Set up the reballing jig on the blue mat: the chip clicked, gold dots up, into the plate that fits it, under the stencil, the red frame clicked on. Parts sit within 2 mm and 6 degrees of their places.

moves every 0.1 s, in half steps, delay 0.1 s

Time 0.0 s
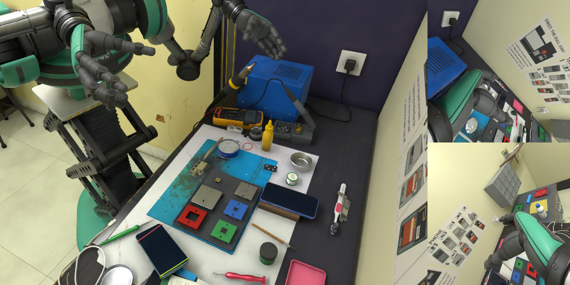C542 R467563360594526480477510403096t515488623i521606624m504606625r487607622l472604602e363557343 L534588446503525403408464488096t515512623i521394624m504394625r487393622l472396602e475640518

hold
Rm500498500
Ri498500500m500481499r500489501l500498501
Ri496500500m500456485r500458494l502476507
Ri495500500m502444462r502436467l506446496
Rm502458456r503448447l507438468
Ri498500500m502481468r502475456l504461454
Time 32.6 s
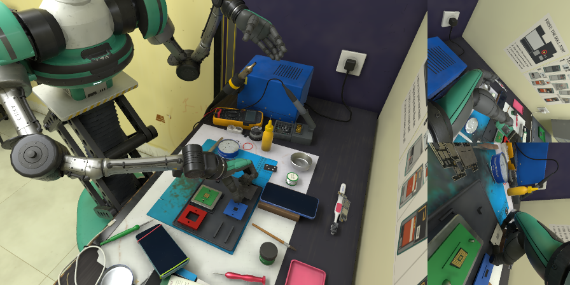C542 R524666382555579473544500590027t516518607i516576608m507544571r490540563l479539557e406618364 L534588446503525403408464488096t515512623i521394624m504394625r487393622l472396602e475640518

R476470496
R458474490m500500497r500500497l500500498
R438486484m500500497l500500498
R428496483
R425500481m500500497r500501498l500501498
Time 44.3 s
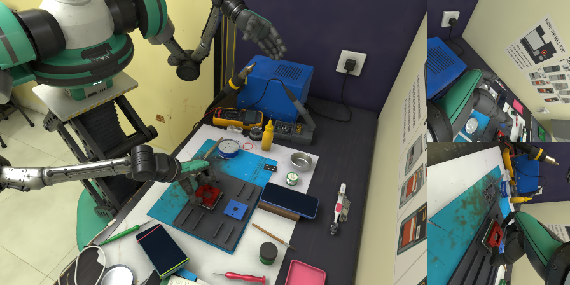C542 R496661376553581475544499590033t515515609i515580610m507545563r490543556l478542551e379616351 L534588446503525403407464488096t515512623i521394624m504394625r487393622l472396602e475640518

Rt500496506i500504506m500499505r500500503
Rt500497504i500503504m500498507r500499503l501498505
Rt500498502m500498507r500498507l500499503
R500494500m500500506
R500486500t500499501m500500505r500500504l501498503
R498468500r500500502l501498503
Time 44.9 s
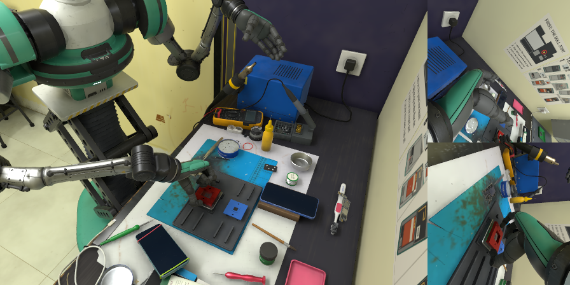C542 R496661376553581475544499590039t515510615i515584616m507543571r490541563l478540555e379616351 L534588446503525403408464488096t515512623i521394624m504394625r487393622l472396602e475640518

R497444503r500500502
R490428509l500500502e494470483
R482420517
R473422525
R468422529500500500500
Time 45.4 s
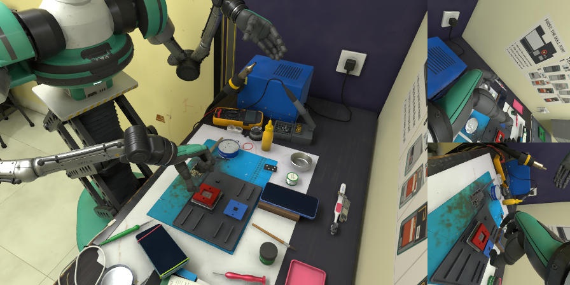C542 R494647377553581475544499590039t515510616i515584616m507543574r490541566l479538559e378610348 L534588446503525403407464488096t515512623i521394624m504394625r487393622l472396602e475640518

R466426529
R468430529
R475444523
R483464516
R492482508
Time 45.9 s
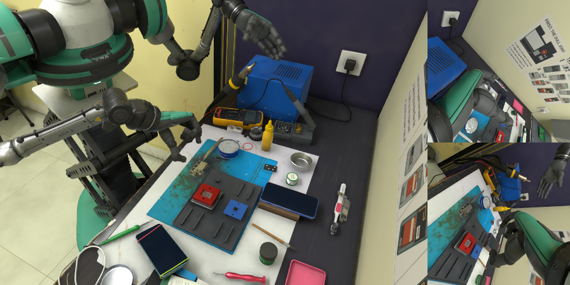C542 R486629385553581475544499590039t515510616i515584616m507543574r490541566l479539559e375604345 L534588446503525403408464488096t515512623i521394624m504394625r487393622l472396602e474640518

R497492503
hold
hold
hold
hold
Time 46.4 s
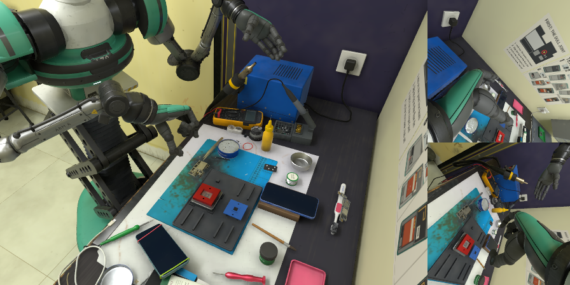C542 R485626386553581475544499590039t515510616i515584616m507543574r490541566l479539559e374604345 L534588446503525403408464488096t515512623i521394624m504394625r487393622l472396602e475640518

hold
hold
hold
hold
hold
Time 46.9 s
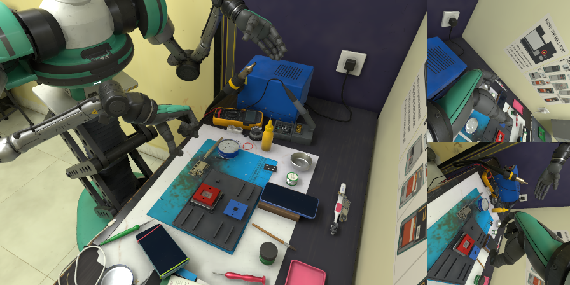C542 R485626386553581475544499590039t515510616i515584616m507543574r490541566l479539559e374604345 L534588446503525403408464488096t515512623i521394624m504394625r487393622l472396602e475640518

done
